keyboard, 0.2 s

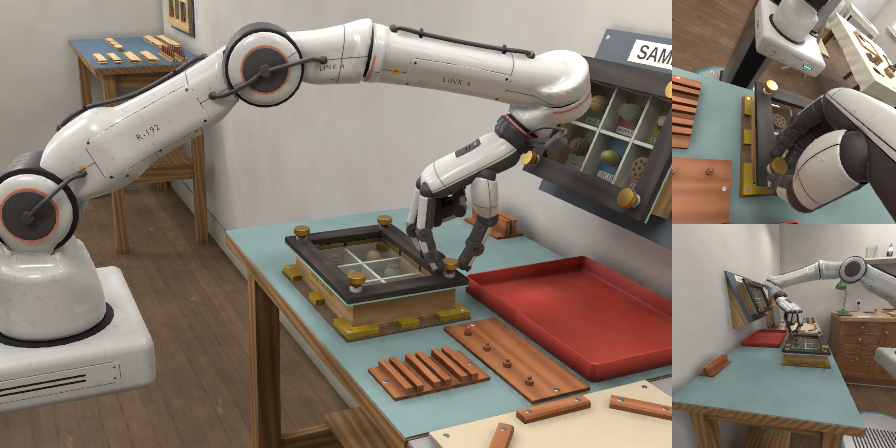R 178 461 1159, 0 100 1, -100 0 8, 16, tips 21 47 176, 34 86 178, 8 84 177, -15 61 79, -31 59 72. Base. Camera 555, 0 33 94, 100 -1 0

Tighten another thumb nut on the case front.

> q5 z2 thumb 0 -2 0 index 0 3 0 middle 0 3 0
